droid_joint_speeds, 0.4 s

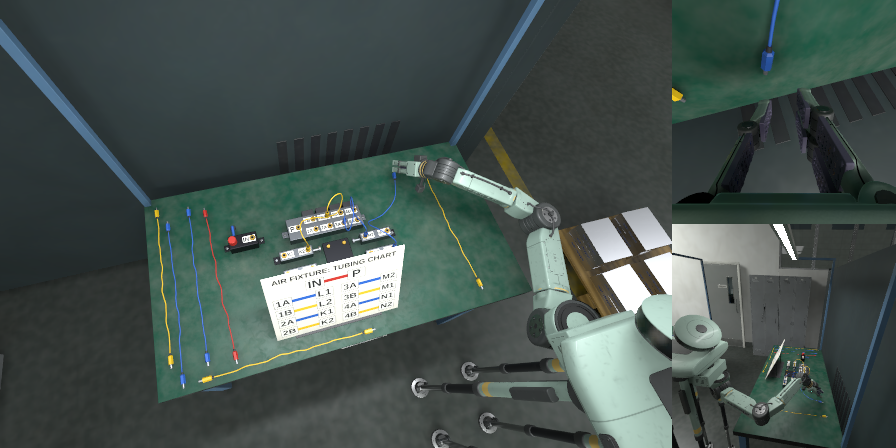R joints 29 89 -79 87 60 -67 67, 936 191 86, 65 22 -73, 0 96 28, 27. Torso joints 599. Base. Camera 277 730 1189, 39 -18 -90, -27 -96 8

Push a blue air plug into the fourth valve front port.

[-0.06, -0.05, -0.13, 0.15, -0.51, -0.14, 0.85, 0.77, -0.006, 0.000, 0.000, 0.000]
